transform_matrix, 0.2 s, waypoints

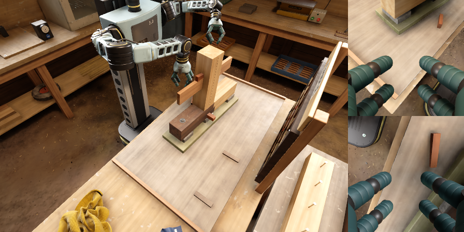R 394 -42 151, 3 1 -100, 92 39 3, 31, tips 18 -23 132, 19 24 131, -19 23 131, -19 -23 131. L 366 341 220, 45 -61 -65, -76 -64 8, 28, tips 19 22 131, 19 -22 130, -19 -22 130, -19 22 130. Base. Camera 860 -722 807, -41 53 -75, 79 61 0
right matrix: -0.389 0.921 0.027 0.394 0.921 0.389 0.014 -0.042 0.003 0.030 -1.000 0.151; gripper: 0.031; thumb: 0.018 -0.023 0.132; index: 0.019 0.024 0.131; middle: -0.019 0.023 0.131; ring: -0.019 -0.023 0.131
left matrix: 0.467 -0.761 0.450 0.366 -0.457 -0.643 -0.615 0.341 0.757 0.081 -0.648 0.220; gripper: 0.028; thumb: 0.019 0.022 0.131; index: 0.019 -0.022 0.130; middle: -0.019 -0.022 0.130; ring: -0.019 0.022 0.130
base: 0.000 0.000 0.000

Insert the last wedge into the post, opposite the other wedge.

right matrix: -0.389 0.921 0.018 0.360 0.921 0.389 0.007 -0.082 -0.001 0.019 -1.000 0.193; gripper: 0.030; thumb: 0.019 -0.024 0.132; index: 0.019 0.023 0.131
left matrix: 0.480 -0.750 0.455 0.377 -0.558 -0.661 -0.502 0.298 0.677 -0.013 -0.736 0.167; gripper: 0.029; thumb: 0.019 0.023 0.132; index: 0.019 -0.023 0.131; middle: -0.019 -0.023 0.131; ring: -0.019 0.023 0.131
